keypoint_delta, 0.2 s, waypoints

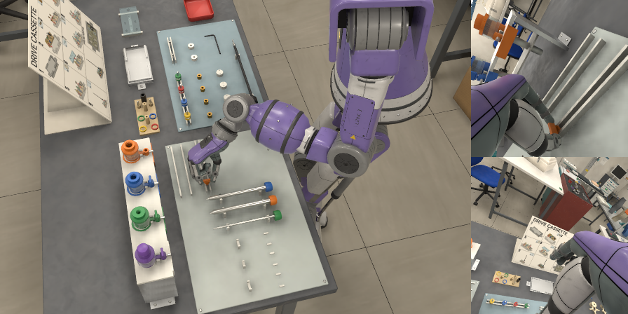R -59 661 953, 0 100 0, -99 0 11, 96, tips 15 -12 123, 21 106 124, 4 106 125, -13 107 122. L -74 1114 704, 10 91 -41, 97 0 23, 7, tips 15 -31 124, 16 -62 125, 6 -44 72, -10 -41 63. Base. Camera 1141, 0 82 57, 100 0 0

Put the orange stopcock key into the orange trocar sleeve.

R500500500 L500491500494500498506500502t501490497i501509498m500500497r500500497 B500500500
